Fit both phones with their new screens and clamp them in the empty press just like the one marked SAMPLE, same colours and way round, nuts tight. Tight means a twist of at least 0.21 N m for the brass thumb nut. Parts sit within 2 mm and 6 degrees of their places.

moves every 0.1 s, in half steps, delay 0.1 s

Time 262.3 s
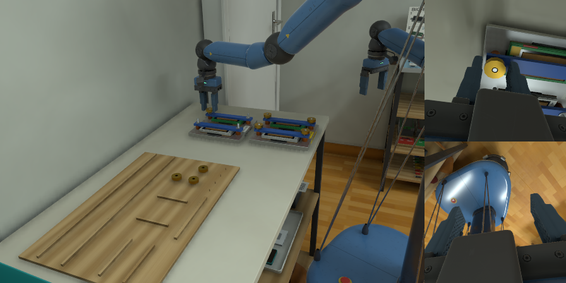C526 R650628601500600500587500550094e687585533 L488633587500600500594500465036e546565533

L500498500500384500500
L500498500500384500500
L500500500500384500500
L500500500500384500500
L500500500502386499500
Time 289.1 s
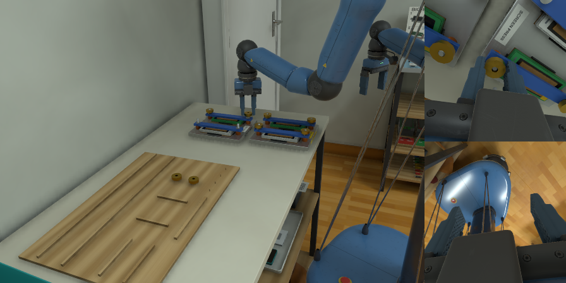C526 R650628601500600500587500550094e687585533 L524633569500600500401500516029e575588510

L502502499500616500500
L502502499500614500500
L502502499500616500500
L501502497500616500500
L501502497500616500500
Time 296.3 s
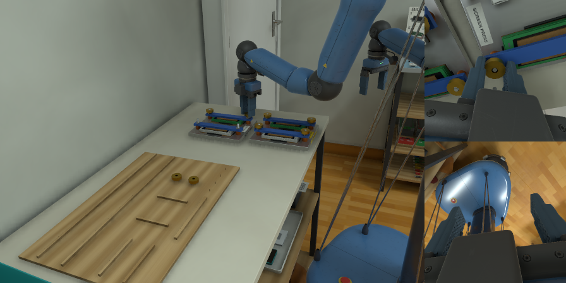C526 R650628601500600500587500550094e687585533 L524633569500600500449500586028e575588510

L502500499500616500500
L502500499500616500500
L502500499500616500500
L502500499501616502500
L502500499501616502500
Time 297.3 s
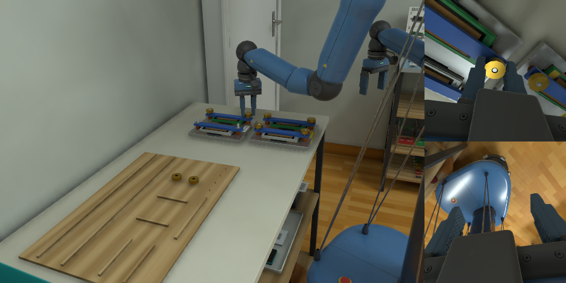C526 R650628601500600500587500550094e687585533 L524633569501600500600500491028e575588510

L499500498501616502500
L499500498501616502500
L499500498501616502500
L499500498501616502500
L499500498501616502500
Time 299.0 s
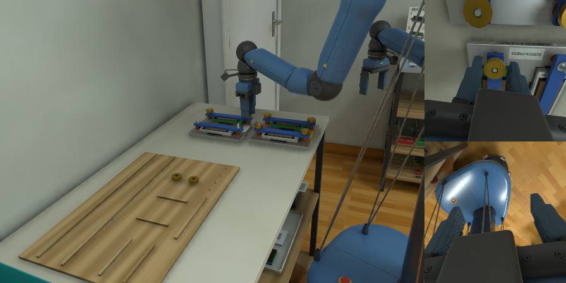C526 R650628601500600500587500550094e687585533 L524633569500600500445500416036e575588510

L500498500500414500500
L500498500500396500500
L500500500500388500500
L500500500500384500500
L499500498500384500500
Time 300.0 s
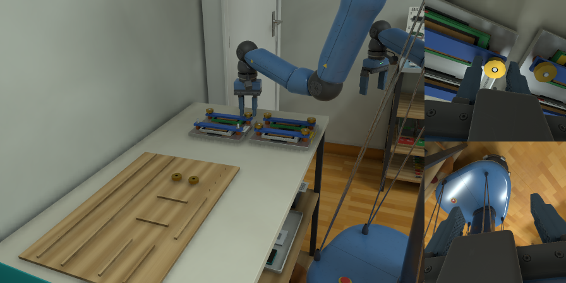C526 R650628601500600500587500550094e687585533 L524633569500600500599500486036e575588510

L500500500500384500500
L500500500502384499500
L500500500502386499500
L500500500500384500500
L500498500500384500500
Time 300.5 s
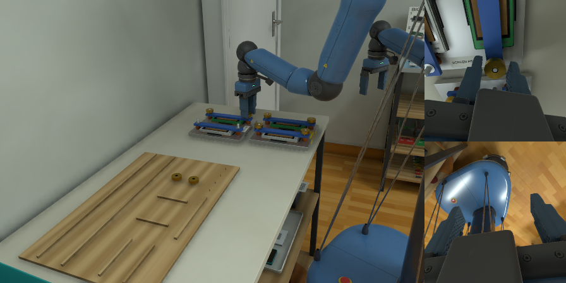C526 R650628601500600500587500550094e687585533 L524634569500600500558500582036e575588509

L500498500500384500500
L500500500502384499500
L500500500502384499500
L501500497500384500500
L502500499500384500500
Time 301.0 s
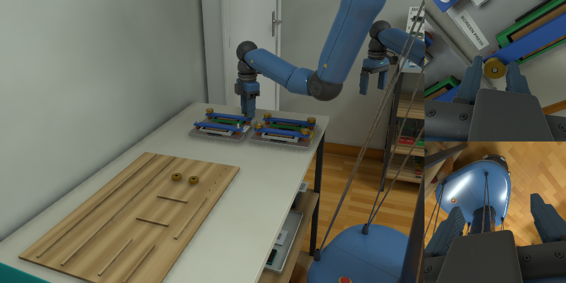C526 R650628601500600500587500550094e687585533 L524633569500600500453500588036e575588509

L500500500500386500500
L500498500502386499500
L500498500502384499500
L500500500500388500500
L500500500500406500500
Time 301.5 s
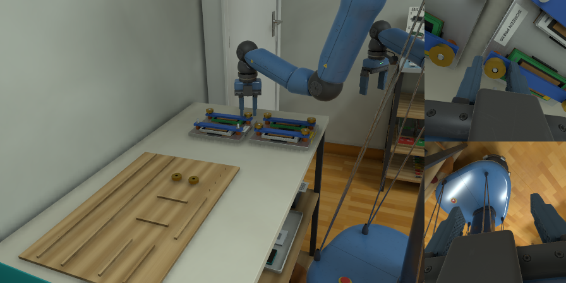C526 R650628601500600500587500550094e687585533 L524633569500600500400500499036e575588509

L500500500500430500485
L500500500500462500500
L500500500500486500500
L500498500500498500500
L500498500500506500500
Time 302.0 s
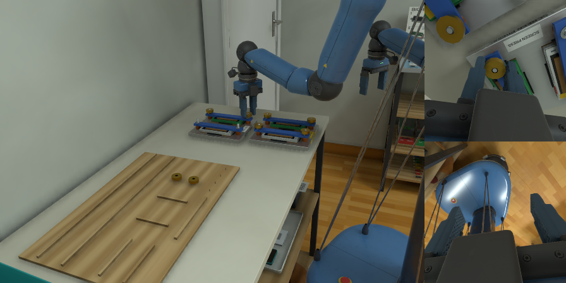C526 R650628601500600500587500550094e687585533 L524633569500600500410500456029e575588510

L500498500500528500500
L500498500500556500500
L500498500500584500490
L500498500500604500500
L500498500500614500500
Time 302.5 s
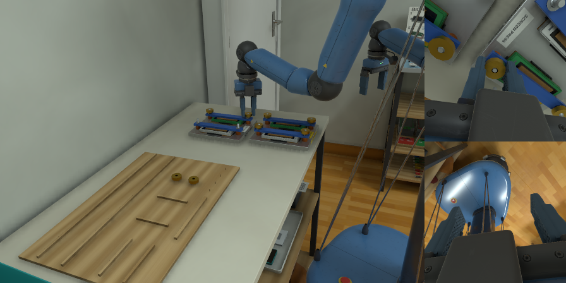C526 R650628601500600500587500550094e687585533 L524634569500600500400500505028e575588510

L500498500500616500500
L500498500500616500500
L500498500500616500500
L500500500500616500500
L502500499500616500500
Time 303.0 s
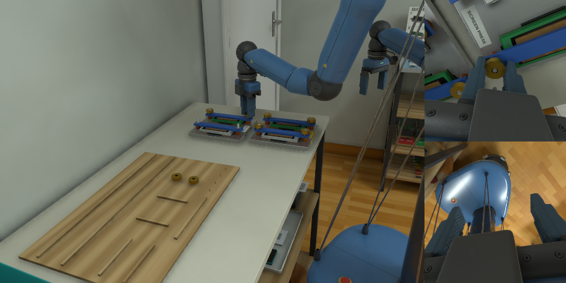C526 R650628601500600500587500550094e687585533 L524634569500600500459500591028e575588510

L502500499500616500500
L502500499500616500500
L502500499500616500500
L502500499500616500500
L502500499500616500500
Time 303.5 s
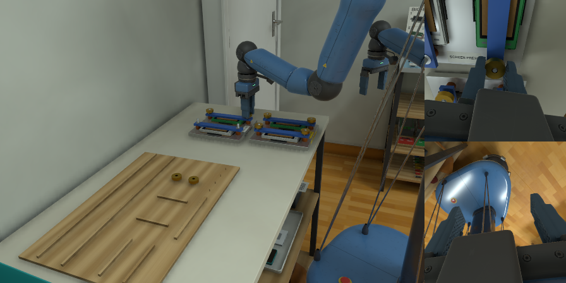C526 R650628601500600500587500550094e687585533 L524634569500600500563500578028e575588510

L500500500500616500500
L500500500500616500500
L500500500500614500500
L500500500500616500500
L500500500500616500500
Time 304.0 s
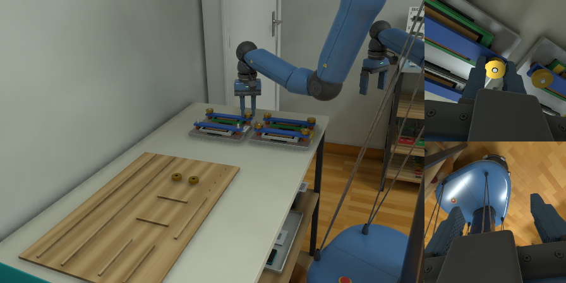C526 R650628601500600500587500550094e687585533 L524634569500600500598500480027e575588510

L500500500500616500500
L500500500500616500500
L500500500500616500500
L502500499500616500500
L502500499500616500500
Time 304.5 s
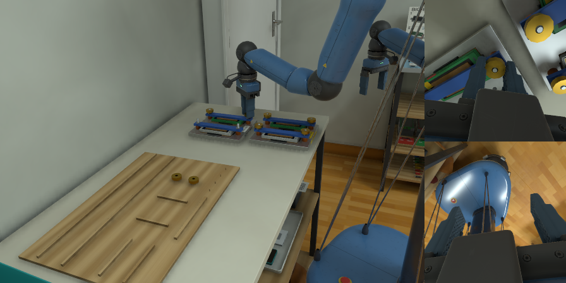C526 R650628601500600500587500550094e687585533 L524634569500600500527500404027e575588510

L502500499500612500500
L502500499500594500500
L502500499500570500510
L502498499500538500509
hold
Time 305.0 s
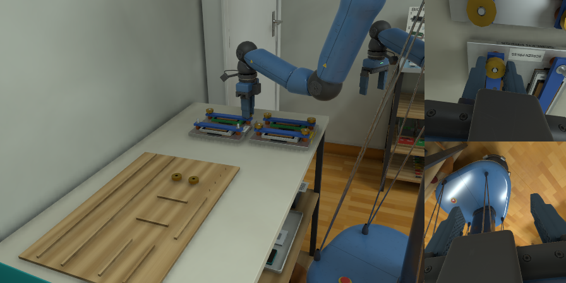C526 R650628601500600500587500550094e687585533 L524634569500600500445500416029e575588510

hold
hold
hold
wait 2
L500500500500474500500
L500500500500444500500
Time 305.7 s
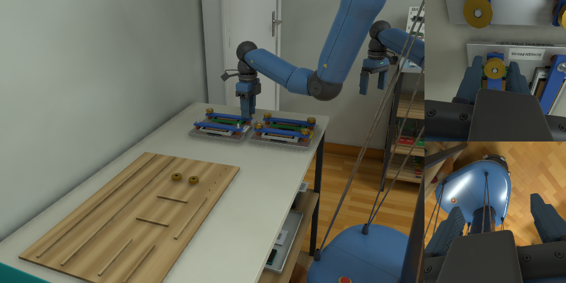C526 R650628601500600500587500550094e687585533 L524634569500600500446500416036e575588510

L500500500500416500500
L500500500500394500500
L500500500500386500500
L500500500500384500500
L499498498500384500500
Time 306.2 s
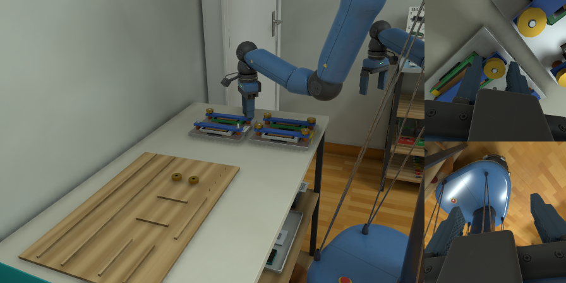C526 R650628601500600500587500550094e687585533 L524634569500600500533500405036e575588510

L499498498500384500500
L500500500500386500500
L500500500500386500500
L500500500500384500500
L500500500500384500500
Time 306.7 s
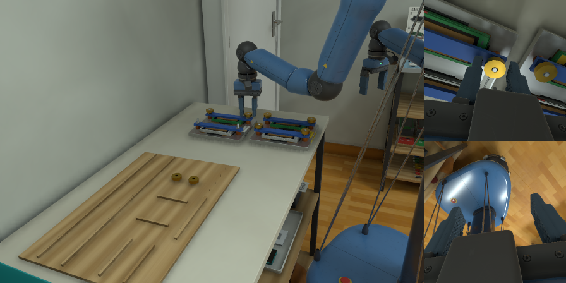C526 R650628601500600500587500550094e687585533 L524634569500600500599500486036e575588510

L500500500500386500500
L500498500500386500500
L500498500500384500500
L500500500500384500500
L500500500500384500500
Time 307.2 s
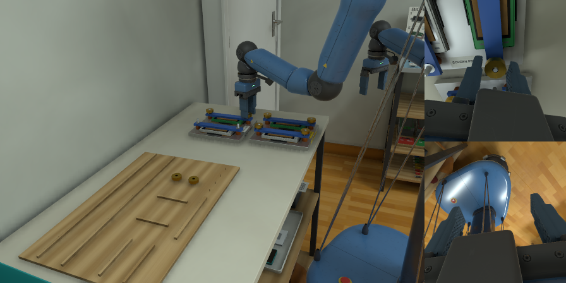C526 R650628601500600500587500550094e687585533 L524634569500600500558500582036e575588510

L500500500502384499500
L500500500502384499500
L500500500500384500500
L500498500500384500500
L502498499500386500500
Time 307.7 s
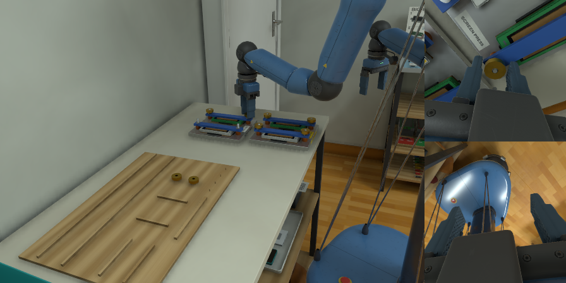C526 R650628601500600500587500550094e687585533 L524634569500600500453500588036e575588510

L502500499500384500500
L500500500500384500500
L500500500500384500500
L500500500500388500500
L500500500500406500500
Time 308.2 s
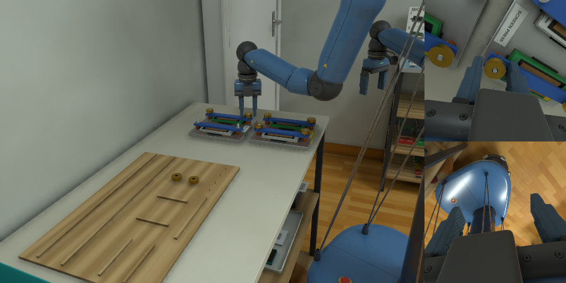C526 R650628601500600500587500550094e687585533 L524634569500600500400500499036e575588510

L500498500500430500485
L500498500500462500500
L500500500500486500500
L500500500500498500500
L500500500500506500500
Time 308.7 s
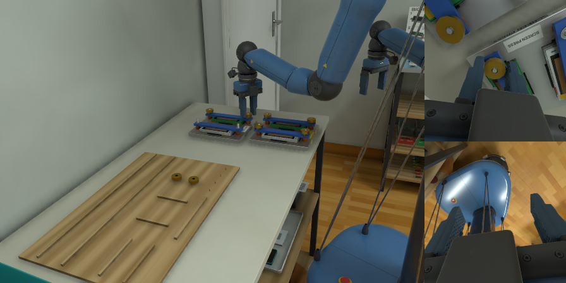C526 R650628601500600500587500550094e687585533 L524634569500600500410500456030e575588510

L500500500500528500500
L500500500500556500500
L500500500500584500500
L500500500500606500490
L500500500500614500500
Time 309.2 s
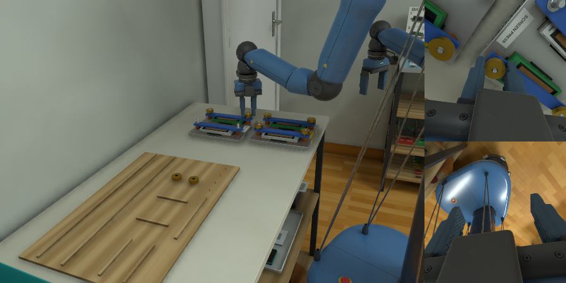C526 R650628601500600500587500550094e687585533 L524634569500600500400500505029e575588510

L500500500500614500500
L500500500500614500500
L500500500500616500500
L502500499500616500500
L502500499500616500500
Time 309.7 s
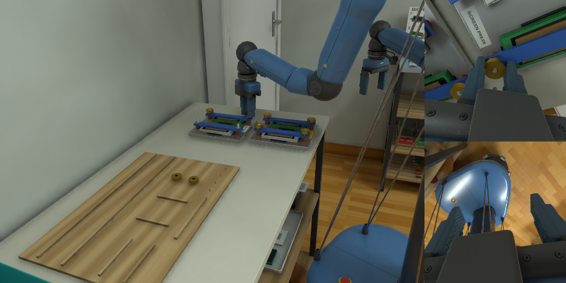C526 R650628601500600500587500550094e687585533 L524634569500600500459500591029e575588510

L502500499500616500500
L502500499500616500500
L502500499500616500500
L502500499500616500500
L502500499500616500500
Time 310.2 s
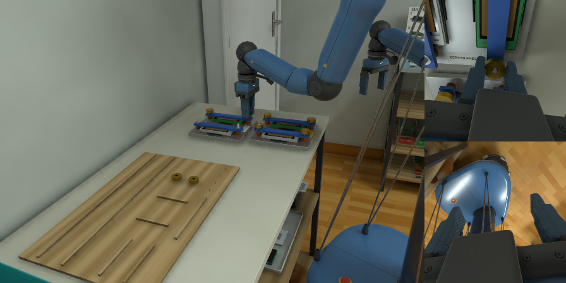C526 R650628601500600500587500550094e687585533 L524634569500600500563500578029e575588510

L501500497500616500500
L501500497500616500500
L501500497500614500500
L501500497500616500500
L499500498500616500500
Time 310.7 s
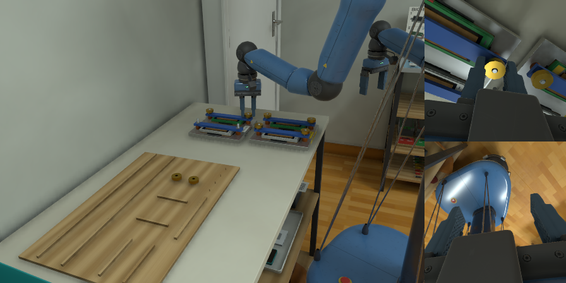C526 R650628601500600500587500550094e687585533 L524634570500600500598500480029e575588510

L499500498501616502500
L499500498501616502500
L499500498499614503500
L499500498499616503500
L499500498500616500500
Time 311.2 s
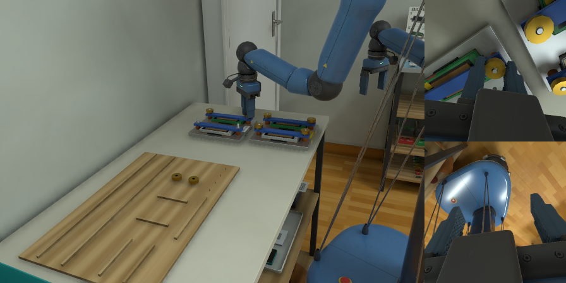C526 R650628601500600500587500550094e687585533 L524634569500600500527500404029e575588510

L499500498500612500500
L499500498500594500500
L500500500500570500510
L500500500500538500507
hold
